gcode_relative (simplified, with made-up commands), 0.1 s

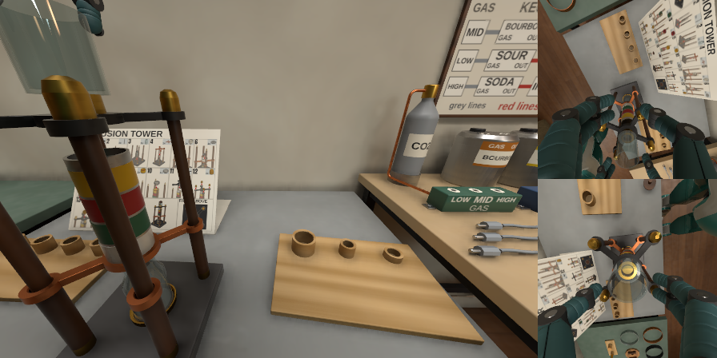R 393 198 1160, 0 0 -100, -100 9 0, 69, tips 0 -44 145, 12 42 147, -12 43 147. L 451 348 1203, 0 2 -100, 91 -41 -1, 34, tips 0 26 146, 12 -25 147, -12 -25 146. Base. Head 1 23. Camera 201 2 1076, 92 2 -39, 2 -100 0

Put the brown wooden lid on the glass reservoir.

T1 G91 G1 X0.9 Y0.2 Z0.4 A0.0 B0.0 C0.0 S70.0
T2 G91 G1 X0.0 Y0.0 Z0.0 A0.0 B0.0 C0.0 S33.3
